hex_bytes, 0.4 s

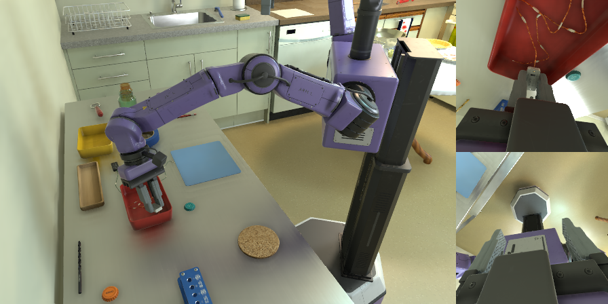R 128 220 1158, 0 100 0, 23 0 97, 94. L -192 581 623, 23 95 -23, 73 -1 69, 19. Base. Camera 635, 0 56 83, 100 1 0

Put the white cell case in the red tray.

8008008008008008000008A27D9900857B0C931D8D800800800
